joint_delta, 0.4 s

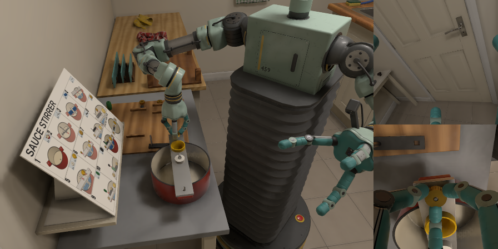R joints 65 51 -71 128 -145 122 108, 383 -229 126, 0 0 -100, -22 98 0, 22, tips 0 -18 146, 16 9 146, -18 10 146. L joints 19 49 7 139 64 -68 137, 518 286 394, 94 -34 -7, -33 -94 7, 142, tips 0 82 147, 71 -41 147, -71 -41 147. Torso joints 401. Base. Camera 926 350 788, -57 -54 -62, -67 74 -3

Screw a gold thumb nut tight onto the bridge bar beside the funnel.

R448488571499450567794487t500499500i501500500m499500500 L500500500500500500500500 B500500500
